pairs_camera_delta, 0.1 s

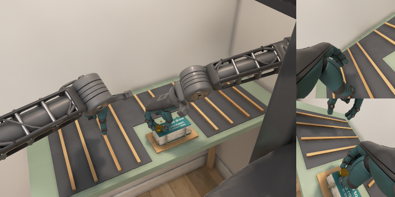R 35 92 795, 6 77 64, -89 -25 38, 19, tips 14 28 124, 24 62 125, 7 62 125, -10 43 56. L -145 73 746, 5 76 65, 42 58 -70, 61, tips 15 -9 124, 24 -85 125, 6 -85 125, -10 -40 66. Base. Camera 1469, -6 -77 -63

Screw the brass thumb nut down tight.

R: position x=-1 y=+1 z=+0 rotation rx=+1.3 ry=+16.4 rz=+13.4 grip=-15 thumb thumb_x=+2 thumb_y=+10 thumb_z=-2 index index_x=-1 index_y=-5 index_z=-1 middle middle_x=+0 middle_y=-5 middle_z=-3 ring ring_x=+0 ring_y=+0 ring_z=+0 | L: position x=+0 y=+1 z=+1 grip=+1 thumb thumb_x=+0 thumb_y=+0 thumb_z=+0 index index_x=+0 index_y=+0 index_z=-1 middle middle_x=+0 middle_y=+0 middle_z=+0 ring ring_x=+0 ring_y=+0 ring_z=+0
